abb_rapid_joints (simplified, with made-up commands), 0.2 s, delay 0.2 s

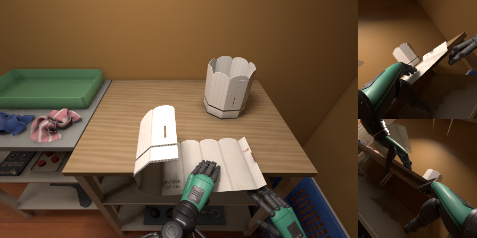R joints -25 10 16 91 132 -52 -125, 367 -252 716, 71 39 -59, 52 29 81, 96, tips 15 -12 123, 21 106 124, 4 106 126, -13 107 122, -28 105 102. L joints 22 24 -72 102 123 40 -94, 417 -102 776, 57 -34 -75, -64 38 -67, 96, tips 15 12 123, 21 -105 124, 4 -106 126, -13 -107 121, -28 -104 102. Torso joints 259. Base. Head 0 36. Camera 135 0 1318, 74 0 -67, 0 -100 0
T_ROB_R: MoveAbsJ [-25.1,9.9,15.8,91.0,132.5,-52.0,-125.3], v10, fine, tool0;
T_ROB_R: g_MoveTo 96.0;
T_ROB_R: Set_thumb [15.2,-12.1,122.9];
T_ROB_R: Set_index [21.3,105.7,124.2];
T_ROB_R: Set_middle [3.9,106.3,125.5];
T_ROB_R: Set_ring [-12.7,107.3,121.6];
T_ROB_R: Set_little [-28.1,104.7,102.0];
T_ROB_L: MoveAbsJ [22.0,24.4,-72.4,102.3,123.1,39.9,-94.4], v10, fine, tool0;
T_ROB_L: g_MoveTo 96.0;
T_ROB_L: Set_thumb [15.3,12.3,123.0];
T_ROB_L: Set_index [20.9,-105.3,124.4];
T_ROB_L: Set_middle [3.9,-105.9,125.5];
T_ROB_L: Set_ring [-12.6,-106.6,121.4];
T_ROB_L: Set_little [-28.1,-104.4,102.2];
Set_torso [258.6];
Set_base [0.0,0.0,0.0];
Set_head [-0.1,36.0];

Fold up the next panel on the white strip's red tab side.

T_ROB_R: MoveAbsJ [-25.1,10.6,15.1,92.3,132.6,-50.6,-124.4], v30, fine, tool0;
T_ROB_R: Set_thumb [15.2,-12.2,122.9];
T_ROB_R: Set_index [21.3,105.2,124.3];
T_ROB_R: Set_middle [3.8,106.2,125.6];
T_ROB_R: Set_ring [-12.7,107.2,121.6];
T_ROB_R: Set_little [-28.4,105.0,101.8];
T_ROB_L: MoveAbsJ [21.6,23.8,-72.4,100.5,121.1,39.3,-92.7], v40, fine, tool0;
T_ROB_L: g_MoveTo 95.5;
T_ROB_L: Set_thumb [14.8,12.6,122.8];
T_ROB_L: Set_index [21.0,-105.8,124.4];
T_ROB_L: Set_middle [3.8,-106.1,125.5];
T_ROB_L: Set_ring [-12.5,-106.3,121.0];
Set_base [0.1,0.0,0.0];
